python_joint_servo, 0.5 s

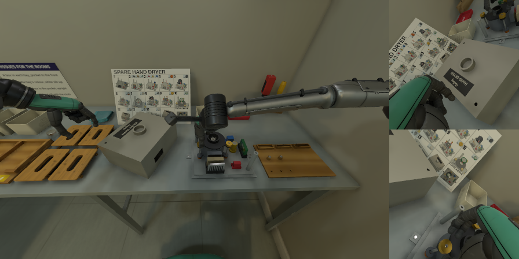R joints 114 35 -110 117 59 -69 88, 487 -37 126, 0 0 -100, 100 6 0, 35, tips 15 22 124, 24 71 126, 6 72 126, -10 40 66, -22 39 60. L joints 81 85 -65 102 109 -66 -30, 484 361 193, 0 -1 -100, -72 70 -1, 39, tips 15 -9 124, 15 -84 126, 7 -43 74, -10 -40 66, -22 -39 60. Torso joints 242. Base. Camera 144 -3 481, 75 -3 -66, -3 -100 0
right.servo_j([1.992, 0.603, -1.923, 2.045, 1.031, -1.209, 1.536])
right.gripper.move(0.035)
right.move_thumb(0.015, 0.022, 0.124)
right.move_index(0.024, 0.071, 0.126)
right.move_middle(0.006, 0.072, 0.126)
right.move_ring(-0.010, 0.040, 0.066)
right.move_little(-0.022, 0.039, 0.060)
left.servo_j([1.417, 1.483, -1.138, 1.775, 1.895, -1.151, -0.525])
left.gripper.move(0.039)
left.move_thumb(0.015, -0.009, 0.124)
left.move_index(0.015, -0.084, 0.126)
left.move_middle(0.007, -0.043, 0.074)
left.move_ring(-0.010, -0.040, 0.066)
left.move_little(-0.022, -0.039, 0.060)
torso.move(0.242)
base.move(0.000, 0.000, 0.000)

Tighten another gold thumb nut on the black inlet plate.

right.servo_j([1.980, 0.604, -1.938, 2.044, 1.014, -1.190, 1.533])
right.gripper.move(0.036)
right.move_thumb(0.014, 0.021, 0.124)
right.move_index(0.024, 0.072, 0.125)
right.move_little(-0.021, 0.039, 0.059)
left.servo_j([1.417, 1.483, -1.138, 1.774, 1.894, -1.152, -0.524])
left.move_little(-0.021, -0.039, 0.060)
